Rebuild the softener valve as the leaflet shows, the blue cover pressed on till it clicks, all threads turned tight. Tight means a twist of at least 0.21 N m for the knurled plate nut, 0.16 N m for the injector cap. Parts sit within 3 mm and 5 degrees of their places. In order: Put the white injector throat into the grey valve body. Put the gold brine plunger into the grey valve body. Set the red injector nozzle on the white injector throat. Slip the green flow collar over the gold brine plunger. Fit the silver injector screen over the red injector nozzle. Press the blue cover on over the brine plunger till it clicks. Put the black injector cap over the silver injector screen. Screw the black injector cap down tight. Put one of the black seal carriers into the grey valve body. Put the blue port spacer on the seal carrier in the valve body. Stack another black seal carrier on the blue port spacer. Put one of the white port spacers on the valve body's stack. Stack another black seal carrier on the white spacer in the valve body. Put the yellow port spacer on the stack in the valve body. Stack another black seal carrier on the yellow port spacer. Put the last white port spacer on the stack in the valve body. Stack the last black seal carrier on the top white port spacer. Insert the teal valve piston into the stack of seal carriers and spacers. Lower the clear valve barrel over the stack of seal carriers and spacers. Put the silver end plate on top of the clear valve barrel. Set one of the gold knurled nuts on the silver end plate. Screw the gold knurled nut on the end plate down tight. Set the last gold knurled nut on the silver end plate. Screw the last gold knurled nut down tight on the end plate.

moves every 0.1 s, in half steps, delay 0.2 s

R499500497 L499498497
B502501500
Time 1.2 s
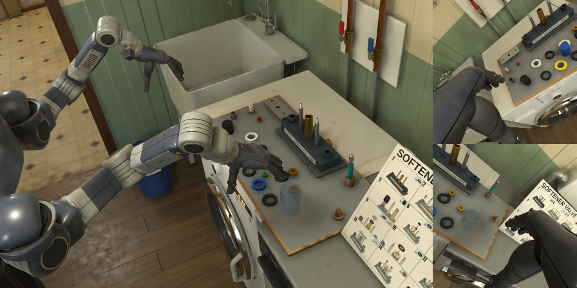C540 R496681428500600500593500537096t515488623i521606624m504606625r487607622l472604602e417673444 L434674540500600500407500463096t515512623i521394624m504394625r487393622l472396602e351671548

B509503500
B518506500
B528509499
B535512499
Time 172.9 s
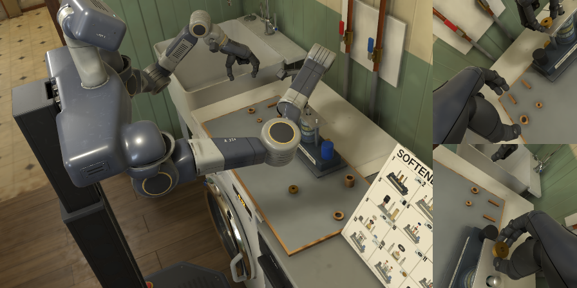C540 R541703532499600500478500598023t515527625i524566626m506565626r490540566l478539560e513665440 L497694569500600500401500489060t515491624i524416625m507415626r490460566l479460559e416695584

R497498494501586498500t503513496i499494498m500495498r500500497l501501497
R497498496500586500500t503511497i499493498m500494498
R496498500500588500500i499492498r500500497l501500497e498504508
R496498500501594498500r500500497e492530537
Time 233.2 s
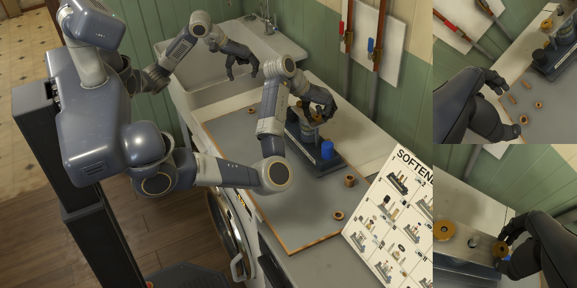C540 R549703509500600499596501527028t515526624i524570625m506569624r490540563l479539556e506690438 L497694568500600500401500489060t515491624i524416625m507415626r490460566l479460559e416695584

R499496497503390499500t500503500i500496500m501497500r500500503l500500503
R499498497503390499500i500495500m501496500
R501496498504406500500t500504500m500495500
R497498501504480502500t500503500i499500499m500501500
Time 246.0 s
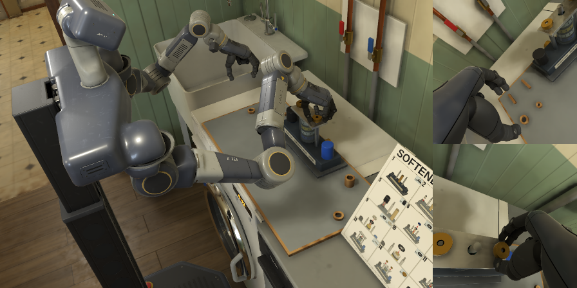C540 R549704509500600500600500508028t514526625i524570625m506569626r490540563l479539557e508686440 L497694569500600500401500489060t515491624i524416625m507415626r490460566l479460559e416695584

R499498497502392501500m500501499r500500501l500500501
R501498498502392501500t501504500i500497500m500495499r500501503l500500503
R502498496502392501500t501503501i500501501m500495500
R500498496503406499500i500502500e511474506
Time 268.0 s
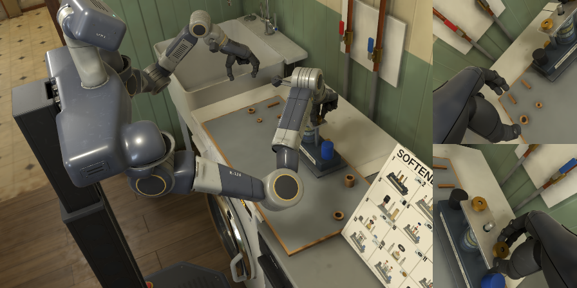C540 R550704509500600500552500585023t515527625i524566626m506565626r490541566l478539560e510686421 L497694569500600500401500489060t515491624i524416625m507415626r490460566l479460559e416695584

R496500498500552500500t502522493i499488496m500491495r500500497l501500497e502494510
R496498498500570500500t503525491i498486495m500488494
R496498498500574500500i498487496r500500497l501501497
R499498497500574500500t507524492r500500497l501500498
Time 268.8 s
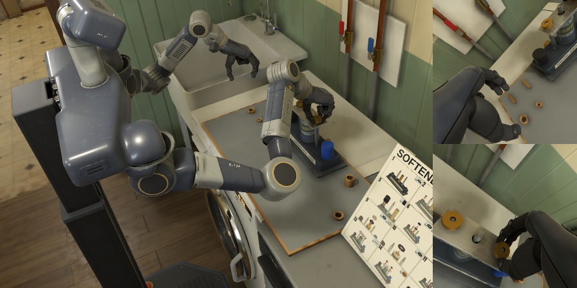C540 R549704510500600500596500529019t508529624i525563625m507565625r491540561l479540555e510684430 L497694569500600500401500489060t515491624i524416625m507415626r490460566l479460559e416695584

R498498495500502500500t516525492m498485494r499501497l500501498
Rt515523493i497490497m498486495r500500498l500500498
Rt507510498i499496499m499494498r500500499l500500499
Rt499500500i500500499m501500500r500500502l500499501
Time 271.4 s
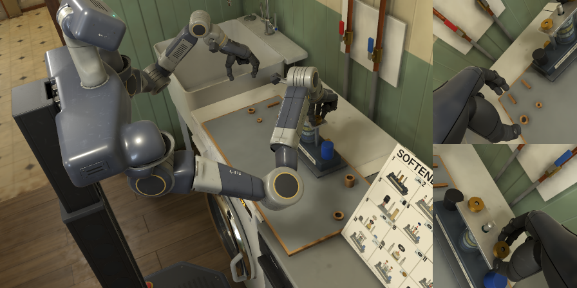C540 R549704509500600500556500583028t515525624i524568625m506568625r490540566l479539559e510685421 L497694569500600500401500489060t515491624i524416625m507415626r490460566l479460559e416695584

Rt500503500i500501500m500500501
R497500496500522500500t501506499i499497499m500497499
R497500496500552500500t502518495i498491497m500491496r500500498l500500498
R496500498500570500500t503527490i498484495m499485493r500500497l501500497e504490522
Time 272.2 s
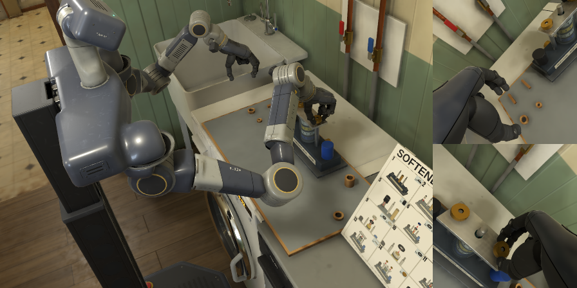C540 R549704509500600500588500547018t509531623i525564625m506564624r490540563l479539557e510684424 L497694569500600500401500489060t515491624i524416625m507415626r490460566l479460559e416695584

R499498497500524500500t515527490m499485494r500501497l500500498
Rt517527490l500500498
Rt518527489r500501497l500501498
R497498496t519528489i496487495l500501498
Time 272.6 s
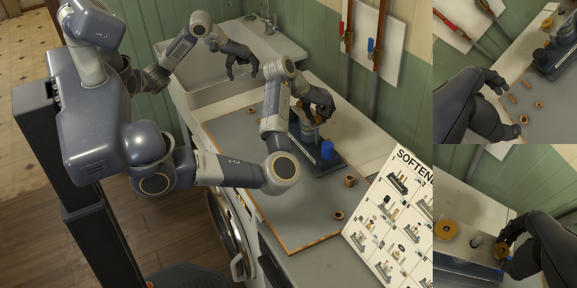C540 R549704510500600500598500518017t506531623i525562625m507565625r490540559l479540554e510683432 L497694569500600500401500489060t515491624i524416625m507415626r490460566l479460559e416695584

hold
Rt517525490i497487495m499486494r500501499
Rt509512497i499494498m499494498
Rt499500500i501500500m500501500r500500501l500500501
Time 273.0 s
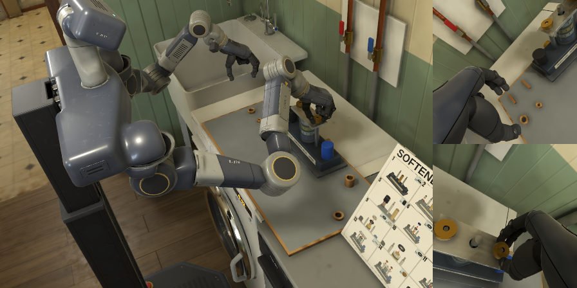C540 R549704509500600500598500519017t506531623i524563625m507565625r490541557l478541552e510683432 L497694569500600500401500489060t515491624i524416625m507415626r490460566l479460559e416695584

Rt500498500i500502500m500502500
Rt500497500i500503500m501503500
Rt501496500i499503500m500504500
Rt504493501i499506500m500506500r500500502l501499502
Rt506494501m500504500r500500504l501499504
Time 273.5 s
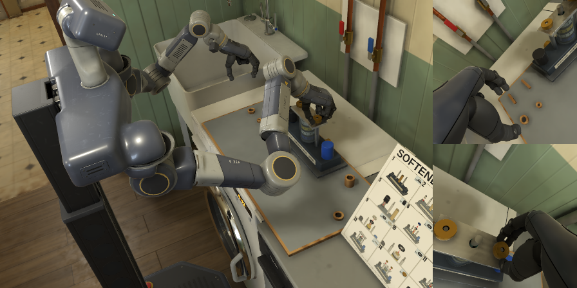C540 R549704509500600500598500518022t505529623i526566625m507567625r490541558l478541552e510683432 L497694569500600500401500489060t515491624i524416625m507415626r490460566l479460559e416695584

Rt507496501i499503500m500501500r500499503l500500503
Rr500500502l500500503
Rt503500500r500500502
Rt502500500r500500502
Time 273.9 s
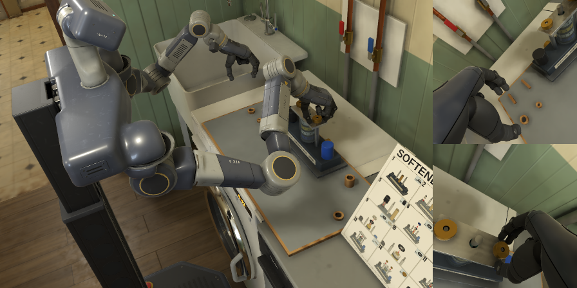C540 R549704509500600500598500518034t512522624i524571625m507572625r490541561l478540556e510683432 L497694569500600500401500489060t515491624i524416625m507415626r490460566l479460559e416695584

Rr500500502l500500502
Rr500500502
Rr500500502
R499498497r500500502l501499501
R497482496
R498460495t500497500i500503500m500503500e508474502
R492450471t500489500i500511500m500511500
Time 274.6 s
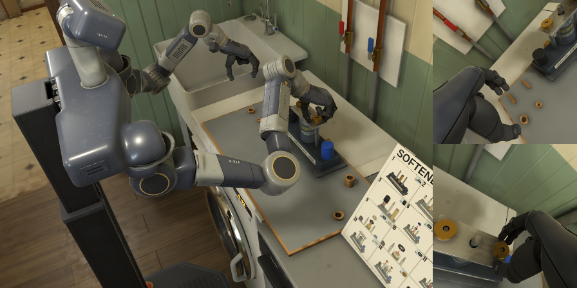C540 R549704509500600500598500518033t515522624i524571625m507571625r490541565l478540559e510683432 L497694569500600500401500489060t515491624i524416625m507415626r490460566l479460559e416695584

R482454439t500487500i500512500m500513500
R477466414
R475478404
R475484400e493512427
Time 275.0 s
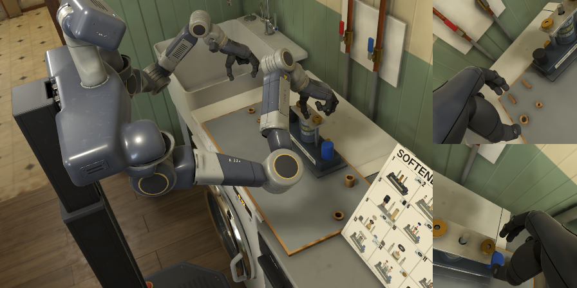C540 R548695503500600500598499518051t515514624i524580625m507580625r490541566l479539559e512679428 L497694569500600500401500489060t515491624i524416625m507415626r490460566l479460559e416695584

R473486400e488512422
R473484400e486498414
R474484403e484474400
R479492419e482466408
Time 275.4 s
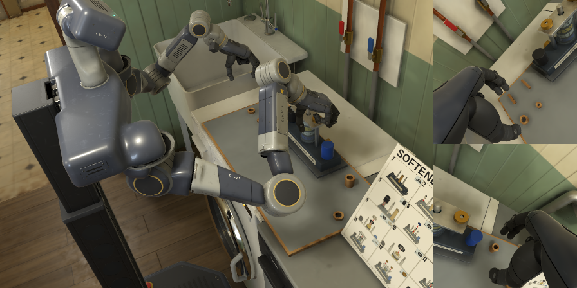C540 R542691482501600501598499518059t515509624i524584625m507585625r490541566l479539559e510683412 L497694569500600500401500489060t515491624i524416625m507415626r490460566l479460559e416695584

R483504442e480476429
R490508468e485488459
hold
R498500499
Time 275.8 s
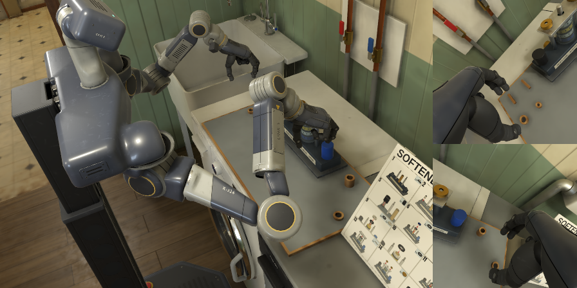C540 R538689467501600501598499518060t515509624i524584625m507585625r490541566l479539559e506678392 L497694568500600500401500489060t515491624i524416625m507415626r490460566l479460559e416695584

hold
hold
hold
hold
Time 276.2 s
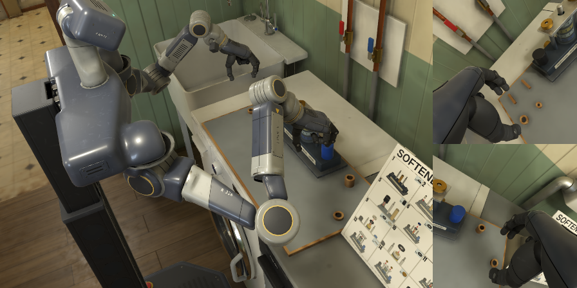C540 R538691464500600500598500518060t515509624i524584625m507585625r490541566l479539559e505677390 L497694569500600500401500489060t515491624i524416625m507415626r490460566l479460559e416695584

hold
hold
hold
hold
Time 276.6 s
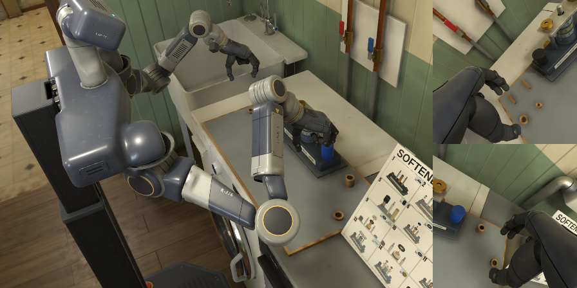C540 R538690464500600500598500518060t515509624i524584625m507585625r490541566l479539559e505677390 L497694569500600500401500489060t515491624i524416625m507415626r490460566l479460559e416695584

hold
hold
hold
hold
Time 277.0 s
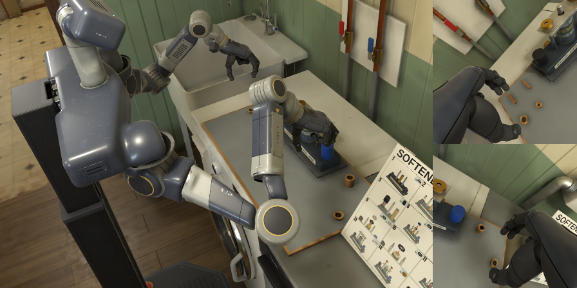C540 R538690464500600500598500518060t515509624i524584625m507585625r490541566l479539559e505677390 L497694569500600500401500489060t515491624i524416625m507415626r490460566l479460559e416695584

done
